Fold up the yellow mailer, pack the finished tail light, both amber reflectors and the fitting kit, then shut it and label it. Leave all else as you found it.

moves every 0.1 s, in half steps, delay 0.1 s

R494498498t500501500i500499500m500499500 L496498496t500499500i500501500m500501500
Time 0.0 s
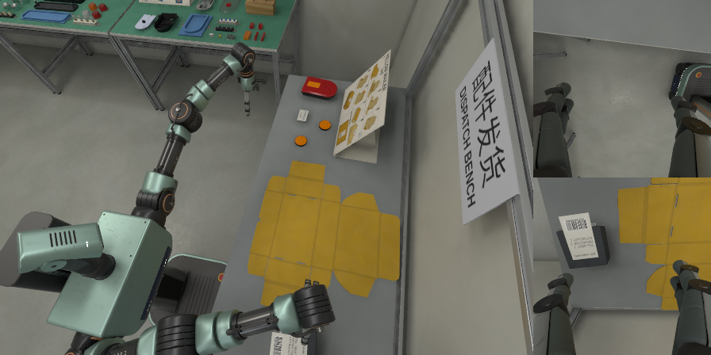C561 R509711253500600500521500598126t500425646i512574647m488574647e433672237 L464725467500600500479500402126t500575645i512426647m488426647e409685412

R508508474506510498500t500505500i500495500m500495500 L522510476496498494500t500491500i500509500m500509500
R514516460508516498500 L560530446488494484500t500488500i500512500m500512500
R510514464t500504500i500496500m500496500 L566532440486492484500t500489500i500511500m500511500
Rt500504500i500496500m500496500 L534516466t500491500i500511500m500511500
Ri500496500m500496500 L504502492498498496500t500493500i500504500m500504500
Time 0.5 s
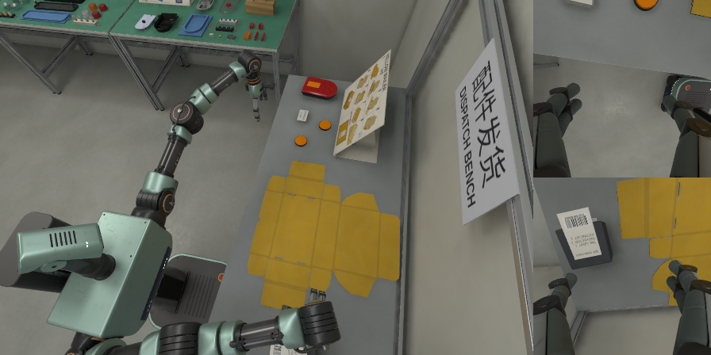C561 R512713248500600504528496596120t500430646i512568647m488568647e434673234 L474730459508600493482495402108t500563646i512438647m488438647e409687413

Rt500503500i500496500m500496500 Lt500494500i500504500m500504500
Rt500503500i500496500m500496500 Lt500499500i500500499m500500499
Ri500496500m500496500 Lt500499501i500506500m500506500
Rt500503499 Lt500501500i500503500m500503500
Rt500503499i500497499m500497499 Lt500498500i500503501m500503501
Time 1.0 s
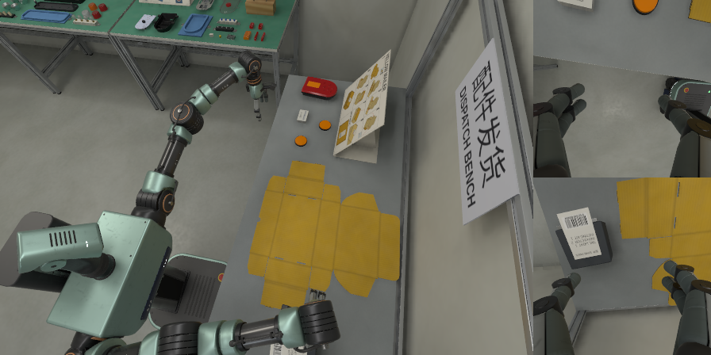C561 R511713248501600503528497596109t500435646i512561647m488561647e434673234 L475730459509599493482495402096t500558646i512445647m488445647e409688413

Rt500503500i500497500m500497500 Lt500489500i500509501m500509501
Rt500503500i500496500m500496500 Lt500498499i500500499m500500499
Rt500504500i500495500m500495500 Lt500496500i500504500m500504500
Rt500504500 Lt500504499i500496499m500496499
Rt500503500i500496500m500496500 Li500497500m500497500
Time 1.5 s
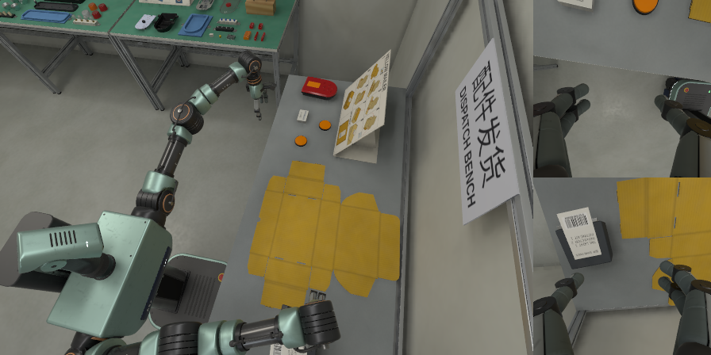C561 R511713248501600503528497596098t500441645i512556647m488556647e434673234 L475730459509599493482495402086t500552646i512449647m488449647e409688413

Rt500503500i500495500m500495500
Rt500503500i500495500m500495500
Rt500504500i500495500m500495500
Rt500504500i500495500m500495500
Rt500504500i500495500m500495500
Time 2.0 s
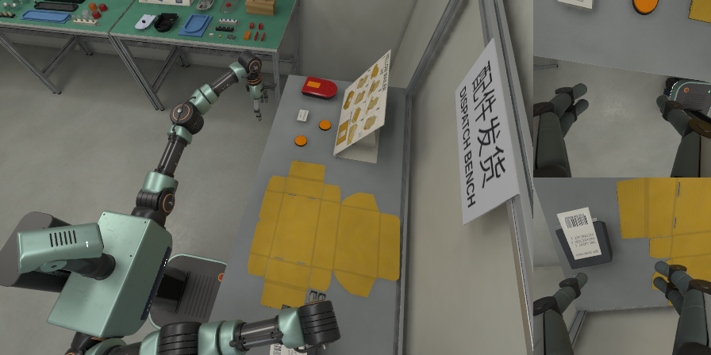C561 R511713248501600503528497596087t500445645i512550647m488550647e434673234 L475730459509599493482495402092t500555645i512446647m488446647e409688413

Rt500504500i500495500m500495500
Rt500504500i500495500m500495500
Rt500504500i500495500m500495500
Rt500504500i500495500m500495500
Rt500504500i500495500m500495500
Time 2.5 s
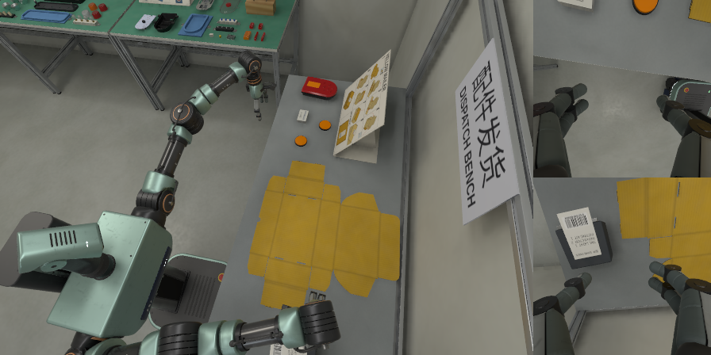C561 R512713248501600503528497596074t500451645i512543647m488543647e434673234 L475730459509599493482495402092t500555645i512446647m488446647e409688413

Rt500504500i500495500m500495500
Rt500504500i500495500m500495500
Rt500505500i500495500m500495500
Rt500505500i500495500m500495500
Rt500505500i500495500m500495500
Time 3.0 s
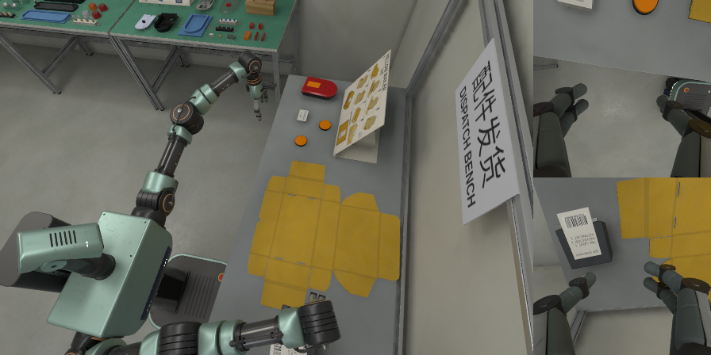C561 R511713248501600503528497596062t500457645i512536647m488536647e434673234 L475730459509599493482495402092t500555645i512446647m488446647e409688413

Rt500505500i500495500m500495500
Rt500505500i500495500m500495500
R496494498t500505500i500495500m500495500e498496500 L496492496
R496484498t500505500i500495500m500495500e500486500 L496484496e502484498
R494474498t500505500i500495500m500495500e500476500 L494474498e502474498
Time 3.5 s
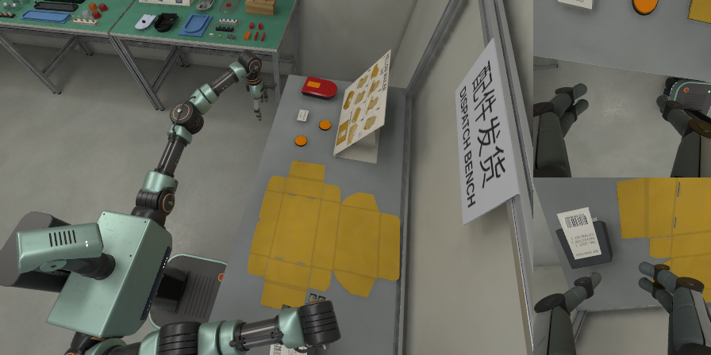C561 R512712248501600503528497596048t500464645i512529647m488529647e434672234 L475729459509599493482495402092t500555645i512446647m488446647e409688413

R494466498t500505500i500495500m500495500e500470500 L494464498e502466498
R494458498t500505500i500495500m500495500e500464500 L494456496e502458498
R496452498t500505500i500495500m500495500e504466500 L496450496e502450498
R496446498t500505500i500495500m500495500e508474498 L496444496e504442496
R496440498t500505500i500495500m500495500e510478498 L496438498e506438496
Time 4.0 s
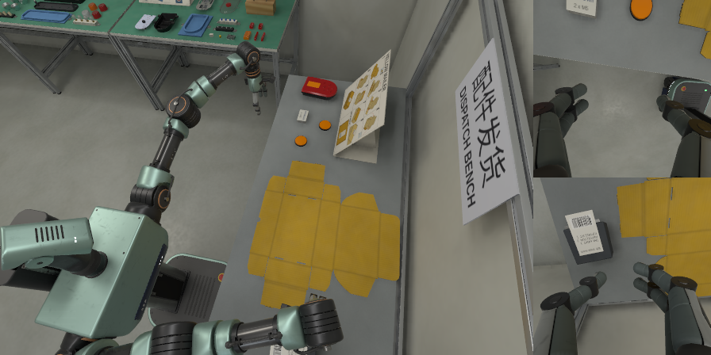C561 R512702248501600503528497596033t500471645i512522647m488522647e434664234 L475719459509599493482495402092t500555645i512446647m488446647e409678413

R494444498t500505500i500495500m500495500e506470498 L496444496e504444496
R494448498t500505500i500495500m500495500e502460500 L494446496e504448498
R494450498t500505500i500495500m500495500e500454500 L494450496e502452498
R494452498t500505500i500495500m500495500e500452500 L494450498e502452500
R494454498t500505500i500495500m500495500e500452500 L496454496e502454500
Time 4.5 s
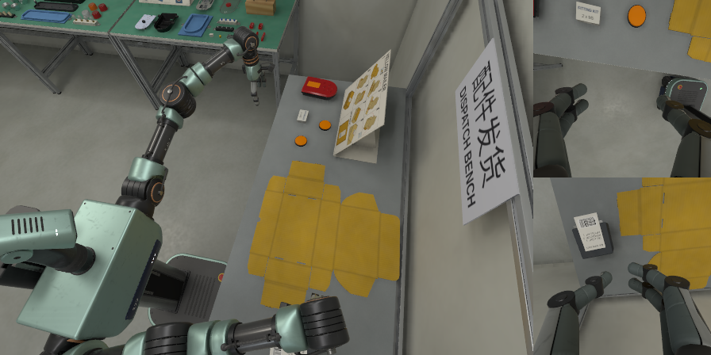C561 R512688248501600503528497596019t500479645i512515647m488515647e436654234 L475705459509599493482495402092t500555645i512446647m488446647e409664413

R494452498t500505500i500494500m500494500e500452500 L496452496e502452498
R494450498t500505500i500494500m500494500e500452500 L496450496e502450498
R494452498t500505500i500494500m500494500e500454500 L494450496e502450498
R494450498t500505500i500494500m500494500e500454500 L494448496e502450498
R494450498t500505500e500454500 L494448496e502450498
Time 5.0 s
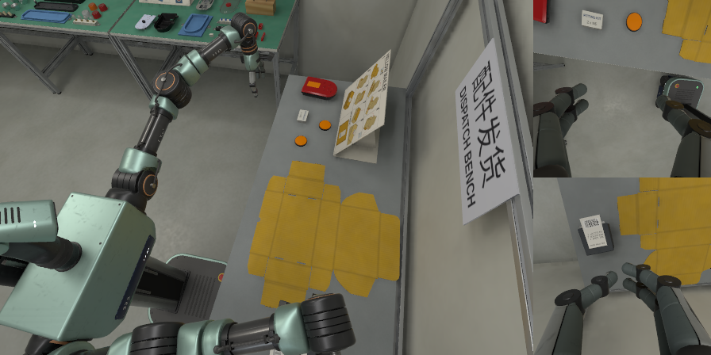C561 R512676248501600503528497596004t500486645i512507647m488507647e435641234 L475693459509599493482495402092t500555645i512446647m488446647e409652413

R494448498t500505500e502458500 L496446496e504446498
R494450498t500505500e502456500 L496448496e504448498
R494452496t500505500e500454500 L494450496e502450498
R494450496t500503499i500497499m500497499e500452500 L494450496e502452500
R494450498t500507496i500494497m500494497e500456500 L494450496e502450498
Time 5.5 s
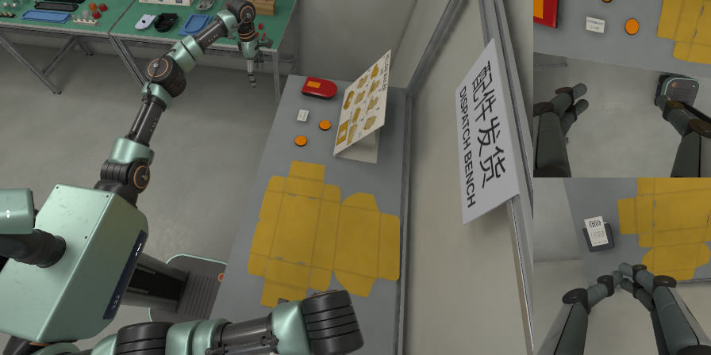C561 R512663248501600503528497596000t500493646i512504647m488504647e435629234 L475681459509599493482495402092t500555645i512446647m488446647e409639413

R494450498t500510495i500492496m500492496e500454500 L494448496e502450498
R494452498t500511495i500492496m500492496e500450500 L494450496e502452500
R494452498t500506498i500495498m500495498e500452500 L494450496e502450498
R494450498t500499500i500499500m500499500e500454500 L494450496e504450498
R494454498i500500499m500500499e500452500 L494452496e502452498
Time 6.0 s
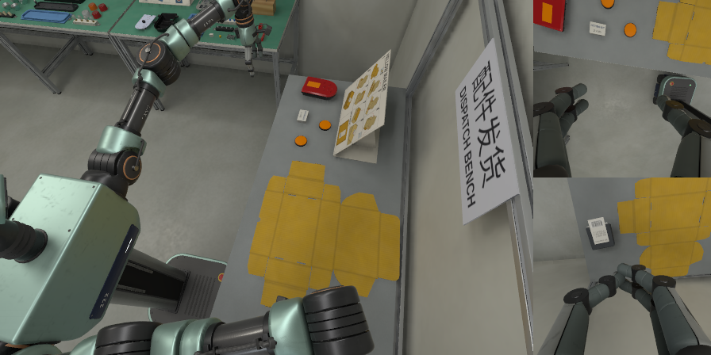C561 R512651248501600503528496596000t500495645i512502646m488502646e435616234 L475668459509599493482495402092t500555645i512446647m488446647e409627413

R492458496i500500499m500500499e494440502 L496458496e502458500
R492464498t500502499i500499499m500499499e492434502 L496464496e500464502
R492474498e496456502 L494474496e500476500
R494484498e498484500 L494482496
Re502504500
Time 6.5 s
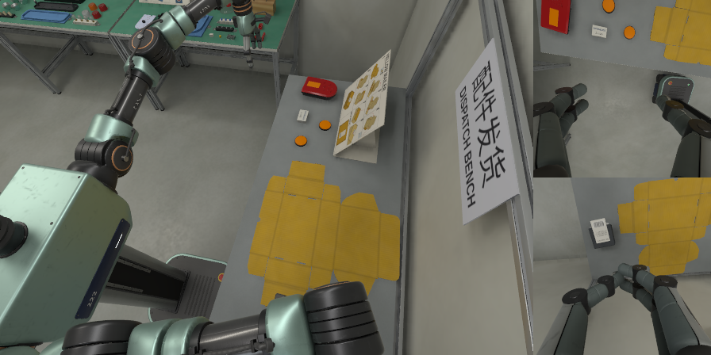C561 R512642248501600503528497596000t500494644i512503646m488503646e434602234 L475659459509599493482495402092t500555645i512446647m488446647e409617413

Rt500501500
hold
hold
R492496498 L492496496
hold
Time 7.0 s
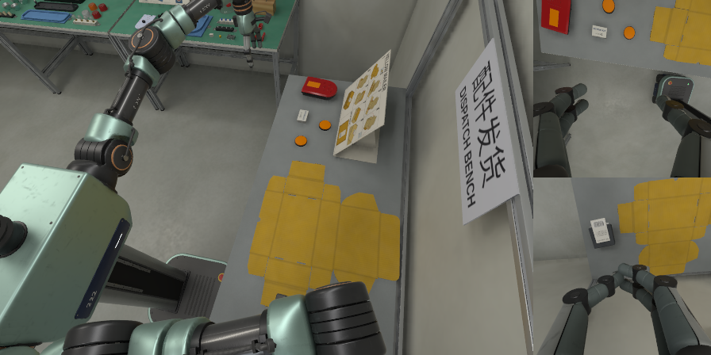C561 R512642248501600503528497596000t500494645i512503646m488503646e434602234 L475659459509599493482495402092t500555645i512446647m488446647e409617413

L494498494
L498502494500498500500
L504506490498496498500
L508510488498494496500
L512514484496492496500
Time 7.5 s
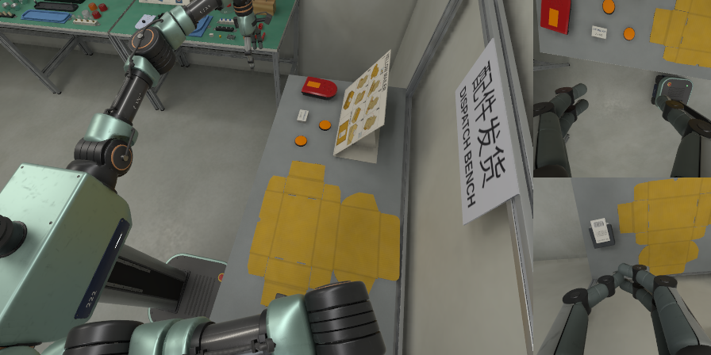C561 R512642248501600503528497596000t500494645i512503646m488503646e434602234 L476660458510599492484494401092t500555645i512446647m488446647e409617413

L516518482494490496500
L520522480494488494500
L524526476492486492500
L528530470490482492500
L530534466490480492500
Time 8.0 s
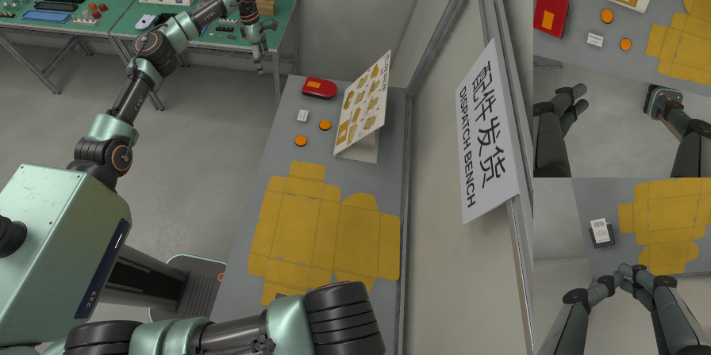C561 R512642248501600503528497596000t500494645i512503646m488503646e434602234 L482666454515598488494489401092t500555645i512446647m488446647e410620413

L534536462488478492500
L538538456484476490500
L538538452482474490500
L542542446478472490500e502530500
Re498500500 L544542440476470490500
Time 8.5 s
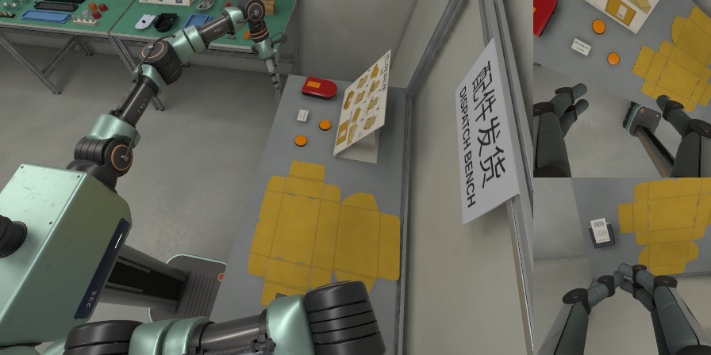C561 R512642248501600503528497596000t500494645i512503646m488503646e434602234 L494677444526594480513476404092t500555645i512446647m488446647e410627414

L542542436474468492500
L544540428470466492500
L544538426466464494500
L542536420462462496500
L542532416458460498500
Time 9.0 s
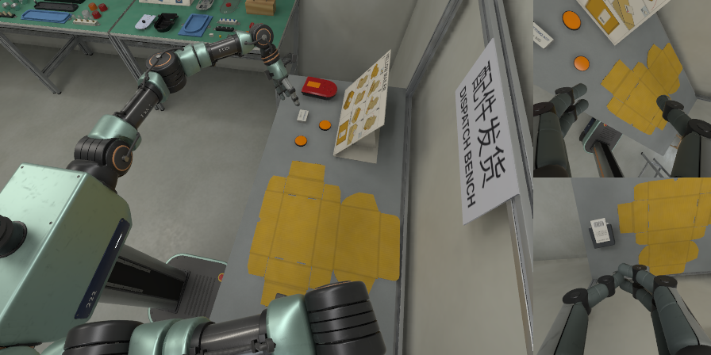C561 R512642248501600503528497596000t500494645i512503646m488503646e434602234 L507688427539585465538451422092t500555645i512446647m488446647e411636414

L540528414454460500500
L538526408450458502500
L536522406446458504500
L534518404442456508500
L532510406438458510500
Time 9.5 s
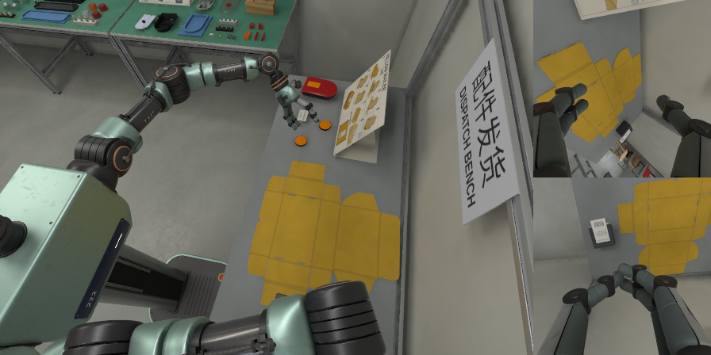C561 R512642248501600503528497596000t500494645i512503646m488503646e434602234 L519695404553568449561428467092t500555645i512446647m488446647e411647413

L528506404434458514500
L524502406432460518500
L520496408430462520500
L518490410424462524500
L516486416422464526500
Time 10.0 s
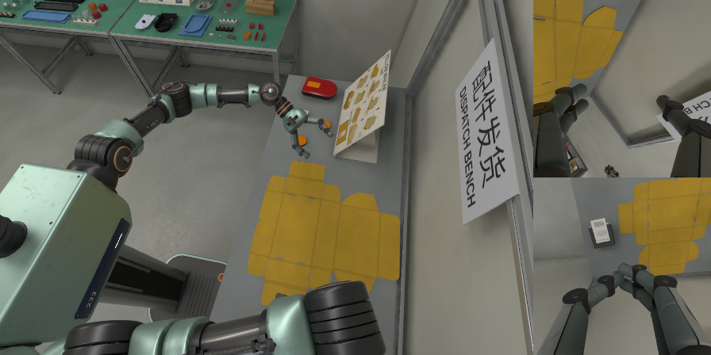C561 R512642248501600503528497596000t500494645i512503646m488503646e434602234 L527696380566542437571439534092t500555645i512446647m488446647e409659409

L512484420420466528500
L510482426416468532500
L508478432414470534500
L506474438412472534500
L504472444408474536500
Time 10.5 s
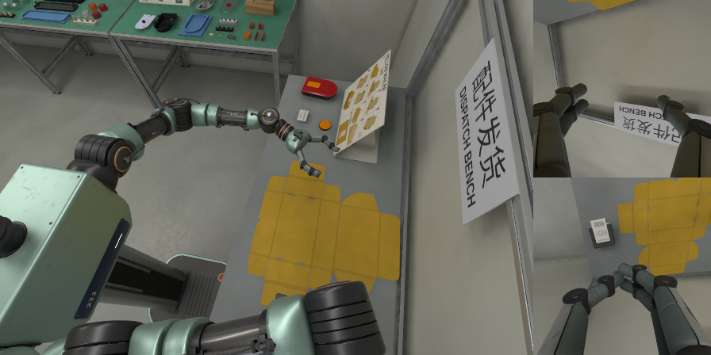C561 R512642248501600503528497596000t500494645i512503646m488503646e434602234 L531691361577514438562503578092t500555645i512446647m488446647e407672404

L504472456406476536500
L504472466402476538500
L504476476400476540500
L504480486396476542500
L504490496394476542500
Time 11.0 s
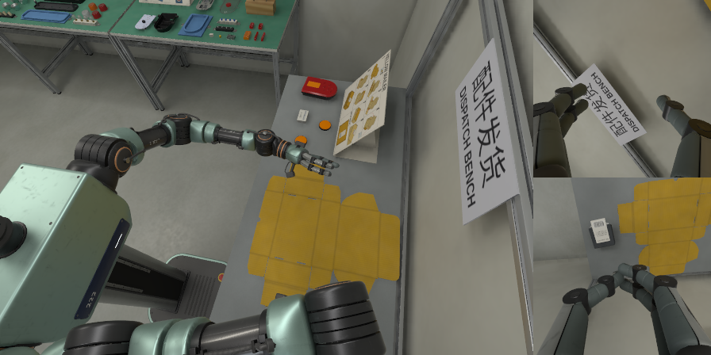C561 R512642248501600503528497596000t500494645i512503646m488503646e434602234 L534684352588495454531581550092t500555645i512446647m488446647e404683397

L504500502390476546500
L500514506390476550500
L496528506394476552500
L490542502400476552500
L486550492406478552500
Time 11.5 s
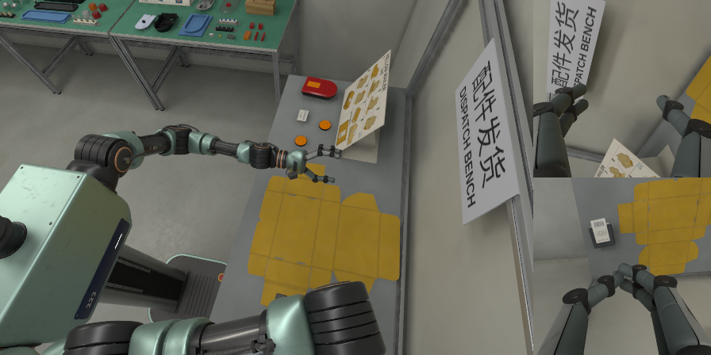C561 R512642248501600503528497596000t500494645i512503646m488503646e434602234 L535689353598503478488591461092t500555645i512446647m488446647e402690391

L480552484416480552500
L474554474422484552500
L466554466430486550500
L462552460436488550500
L456548454440488550500
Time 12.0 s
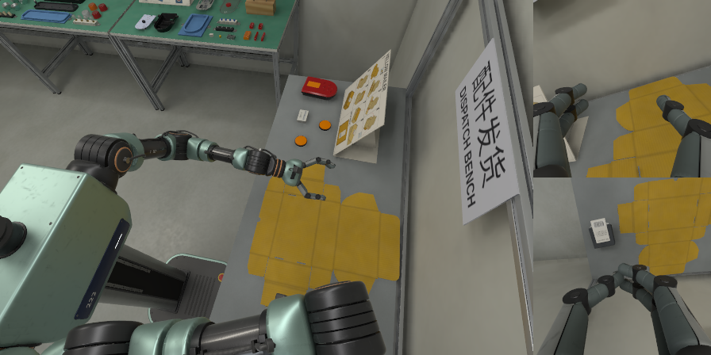C561 R512642248501600503528497596000t500494645i512503646m488503646e434602234 L530704348592533481470533410092t500555645i512446647m488446647e401693387

L452542448444490550500
L450536446450494548500
L448530446454496546500
L446524446460496544500
L446518448464496542500
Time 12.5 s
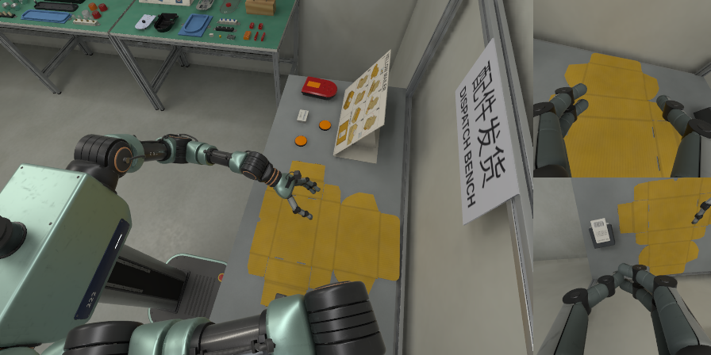C561 R512642248501600503528497596000t500494645i512503646m488503646e434602234 L517715334574557466475476406092t500555645i512446647m488446647e401695385

L448514450468498538500
L450508456472500536500
L452504460476502532500
L456502464480502528500
L460502468484502526500
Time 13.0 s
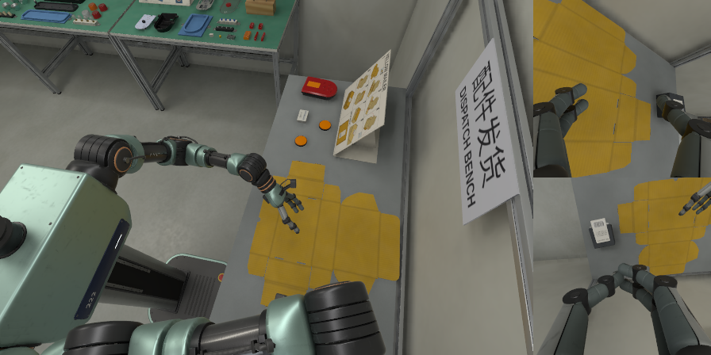C561 R512642248501600503528497596000t500494645i512503646m488503646e434602234 L504718323555567451489447416092t500555645i512446647m488446647e401697383

L464500472486502522500
L470496478490502516500
L476496484492500514500
L484496488494500510500
L490498492
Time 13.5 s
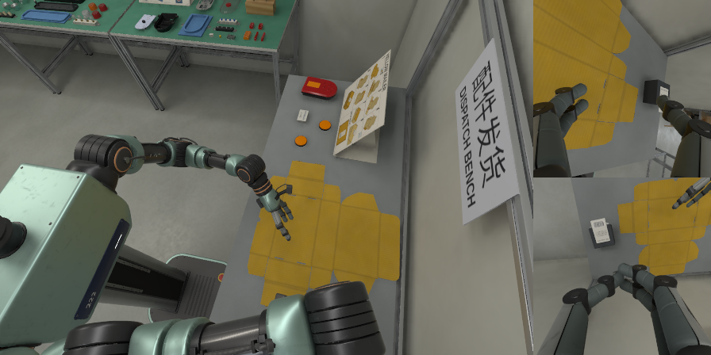C561 R512642248501600503528497596000t500494645i512503646m488503646e434602234 L497719317543570443498438422092t500555645i512446647m488446647e401697382

hold
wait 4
L496496500
hold
L496496498
hold
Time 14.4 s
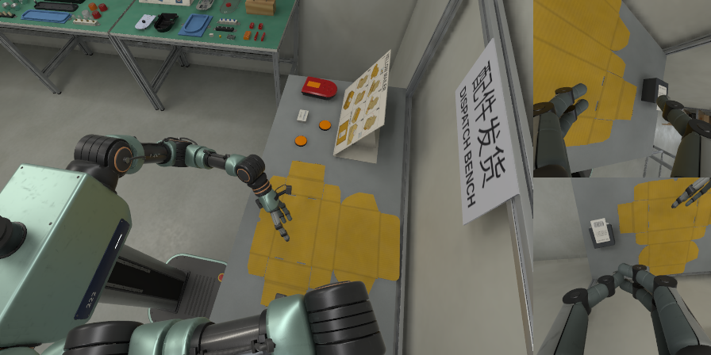C561 R512642248501600503528497596000t500494645i512503646m488503646e434602234 L496719316542570442498437422092t500555645i512446647m488446647e401697382

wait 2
B502505500
B505515500
B508527499
R500500508500500500500 B511537499
B515546499
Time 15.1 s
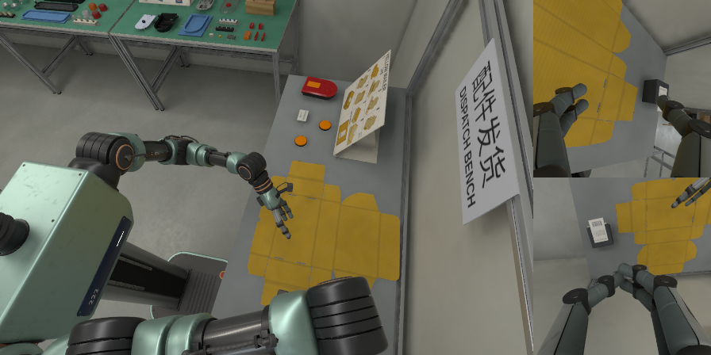C561 R513642251501600504528496596000t500494645i512503646m488503646e437602239 L498718319542570443498438422092t500555645i512446647m488446647e404697386

L500500508 B518554499
B519560499
B520564499
B521567499
B522569498
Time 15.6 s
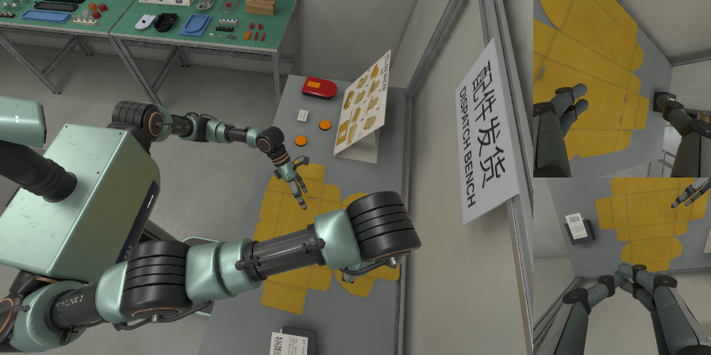C561 R529642277501600504529496596000t500494645i512503646m488503646e451601263 L513719345542570442498437422092t500555645i512446647m488446647e418697411

B521565498
B520563499
B518557499
B516550499
B514543499
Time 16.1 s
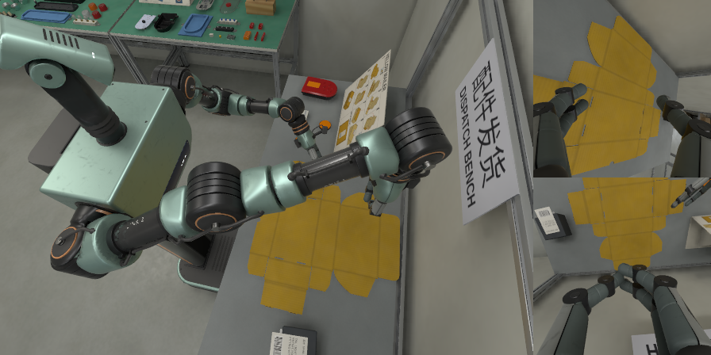C561 R547642307500600503529497596000t500494645i512503646m488503646e468601293 L532719375542570442498437422092t500555645i512446647m488446647e437697441

B511533499
B507523500
B504512500
hold
hold
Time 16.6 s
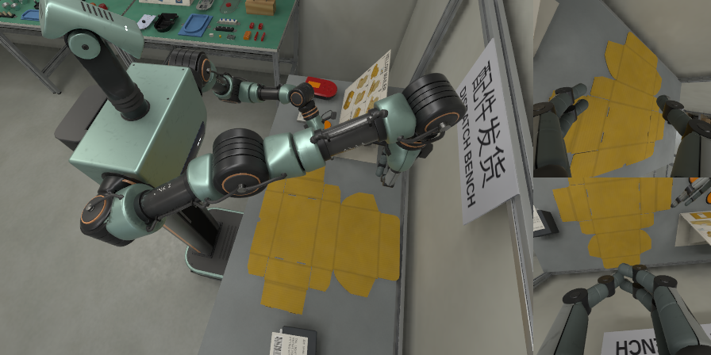C561 R555642321500600503529497596000t500494645i512503646m488503646e477601307 L540719389541570442497437422092t500555645i512446647m488446647e445697455

hold
hold
hold
hold
hold
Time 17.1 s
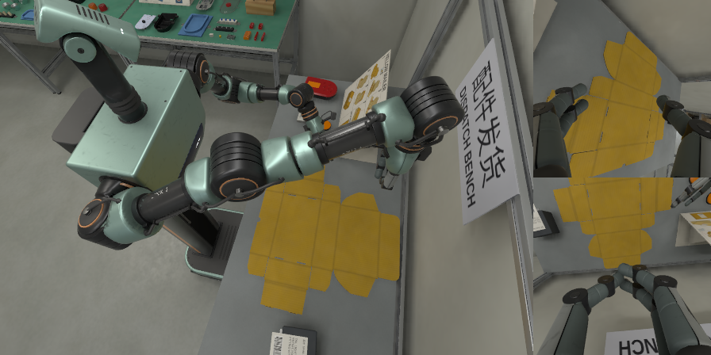C561 R554642320501600504529496596000t500494645i512503646m488503646e477601307 L539718388542570442497437422092t500555645i512446647m488446647e445697455

hold
hold
hold
R504496502506502496500 L514502492494496502500
R514494506510506492500 L530506486488492504500
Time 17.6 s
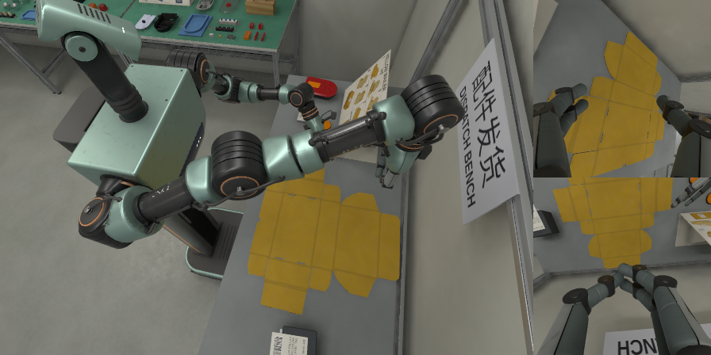C561 R554642320501600504529496596000t500494645i512503646m488503646e477601307 L539718388542570442497437422092t500555645i512446647m488446647e445697455

R522494506516508488500e524560486 L534508484488490506500
R526492502520510486500e520564482 L526508484490492504500
R524492502522512484500e520558482 L522506486492492504500
R520490500524514482500 L520506488492494504500
R516494496526516482500 L518506490492494504500
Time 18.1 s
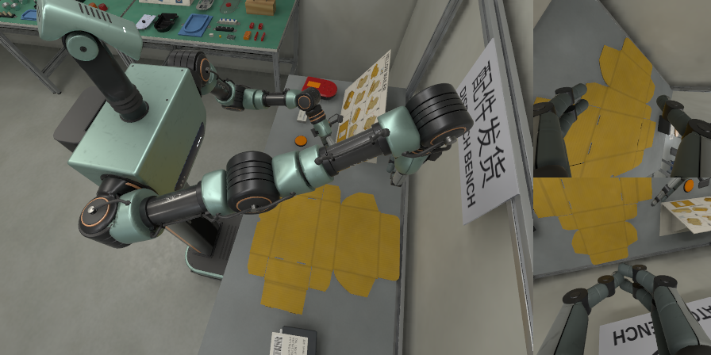C561 R562640322512598517535480592000t500494645i512503646m488503646e481614303 L547721385543566439505430429092t500555645i512446647m488446647e449701447

R516498492528516480500 L520508490492494502500
R516504488530518480500 L522508488492492502500
R510520482536522482500 L524510488490492504500
R502534478540526482500 L526510486490492504500
R496560474544530484500 L530514486488490506500
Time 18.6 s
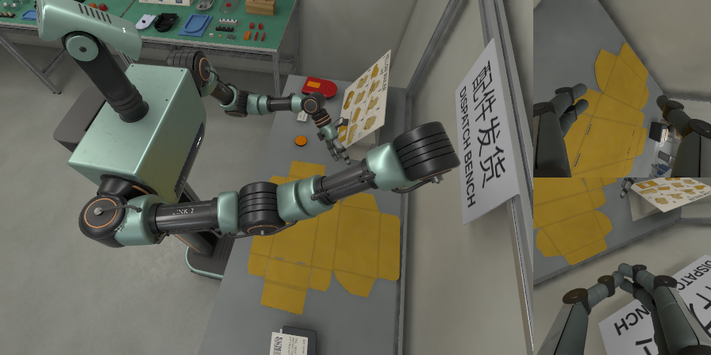C561 R567641321531587538543452576000t500494645i512503646m488503646e484636298 L553723382544563436512425435092t500555645i512446647m488446647e452703441

R492588472548534488500 L532518484486488506500
R490608474548534496500 L532518484486488506500
R490620478548534502500 L534520482486490506500
R492622484544532508500 L534520484488490504500
R492626484542532512500 L534522484488488504500
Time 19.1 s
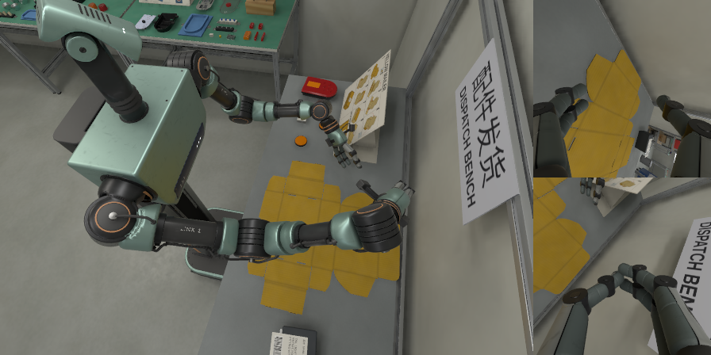C561 R566663315551565556556425536000t500494645i512503646m488503646e473672293 L562728378547557433521419445092t500555645i512446647m488446647e457704434

R490622486538530514500 L532522484488488506500
R486626484534530514500 L532520484488488506500
R484624484532530516500 L532522482494492502500
R482620482530528516500 L530522482502494500500
R476622480530530516500 L530526480506496498500
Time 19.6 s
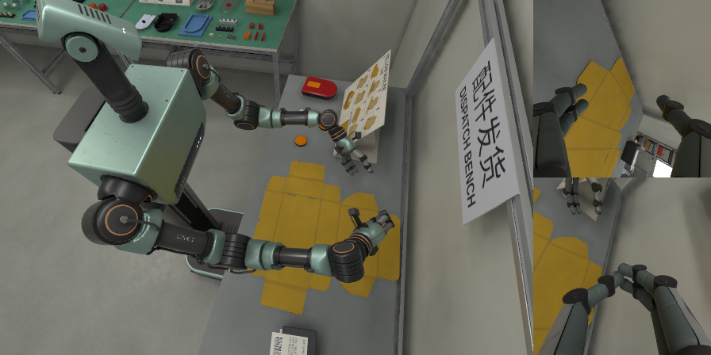C561 R564695311560552560569428494000t500494645i512503646m488503646e456693291 L571734374551553432529415456092t500555645i512446647m488446647e462704426

R472620480528530516500 L528526482508496498500
R468616478524530518500 L528526484504500500500
R464616478522530518500 L528524488500502504500
R458614478522530518500 L524522492496504504500
R456612476520528516500 L520520496494502502500
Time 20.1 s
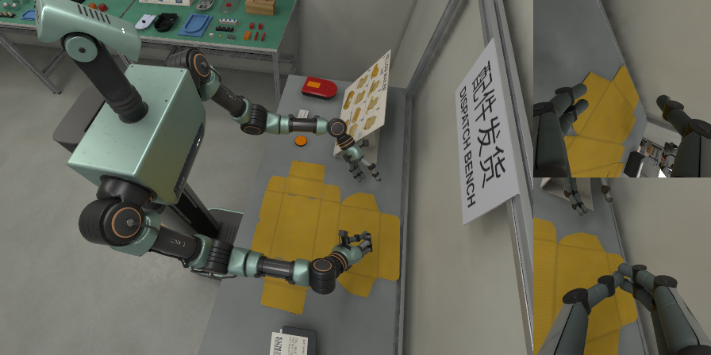C561 R558726306568548555573445459000t500494645i512503646m488503646e440703290 L579741370551555434530417454092t500555645i512446647m488446647e470701419

R464610480516524514500 L514516498492498500500
R478610486512520512500 L512512498492498498500
R496602494506512508500 L510510498
R508592500 L510510496
R510572504 L508510496
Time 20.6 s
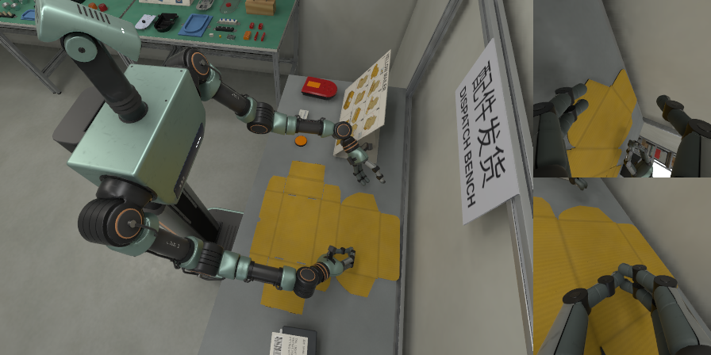C561 R551755301572550548569460439000t500494645i512503646m488503646e433706290 L584746369551551431530414458092t500555645i512446647m488446647e476698416

R506552502 L508508496
R500526502 L502504498
R494524500 L500500498
R496524500
hold
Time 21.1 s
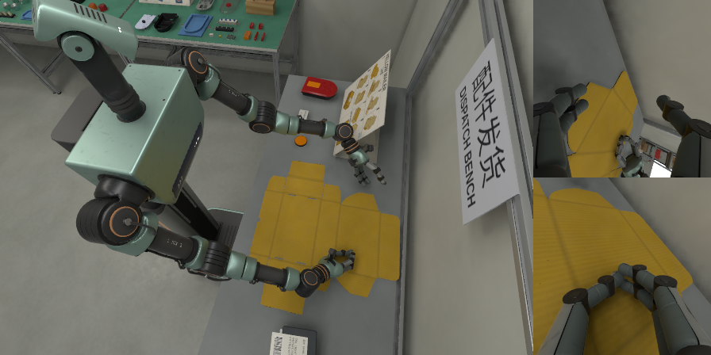C561 R553764302573549548568458439000t500494645i512503646m488503645e440703289 L585747369551551431530414458092t500555645i512446647m488446647e479695415

hold
hold
L504502498
L506504498
R494524500500500504500 L508502498
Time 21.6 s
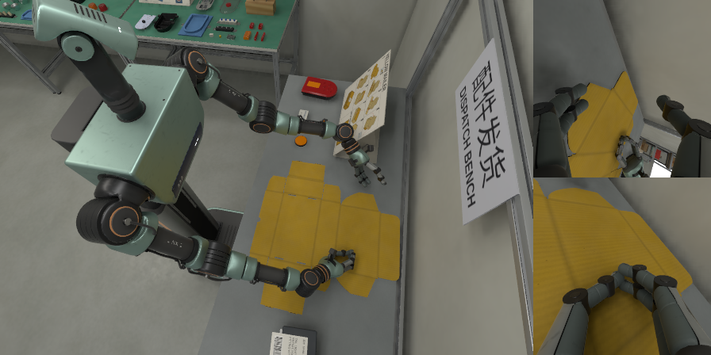C561 R554764302573549548567458439000t500494645i512503646m488503644e440703288 L585748369551551431530414458092t500555645i512446647m488446647e480695415

hold
L504500498
hold
L502502498
L500516494500500502500
L500536490
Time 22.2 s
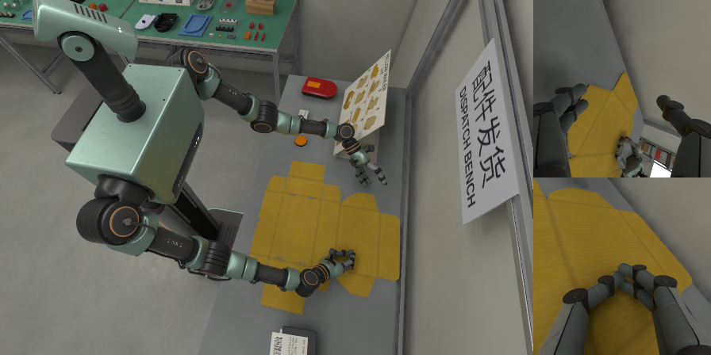C561 R554764302573548548567458439000t500494645i512503646m488502644e440703289 L586748369551551431530414458092t500555645i512446647m488446647e481694414

L500540490500498502500
L500532494
L500520490
L498510482
L496506472
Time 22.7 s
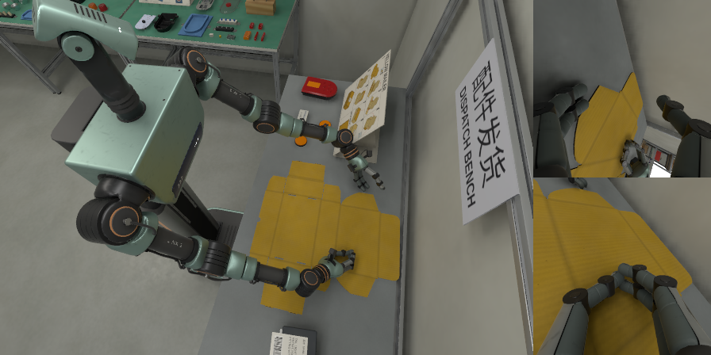C561 R554764302573548548567458439000t500494645i512503646m488503644e440703289 L585755367551552431531414459091t500555645i512447647m488447647e484692412

L494504464i500498500m500498500
L492500462m500498500
L490498464
L488496466
L488496468m500505501
